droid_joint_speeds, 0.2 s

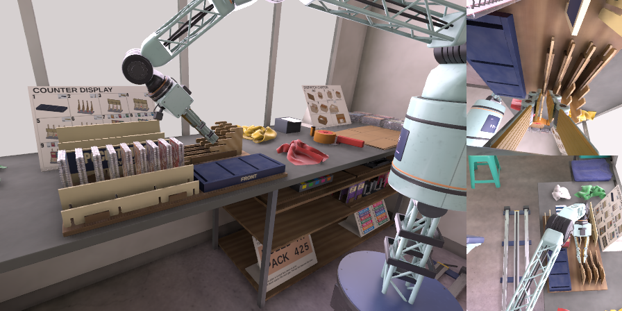R joints -32 73 55 -19 93 -22, 783 348 108, -35 -61 -71, 87 -50 0, 15. Torso joints 251. Base. Camera 306 1095 354, 42 -84 -34, -89 -46 4

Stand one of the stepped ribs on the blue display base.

[0.03, -0.02, 0.19, -0.02, -0.17, 0.04, 0.91, 0.000, 0.000, 0.000, 0.00]
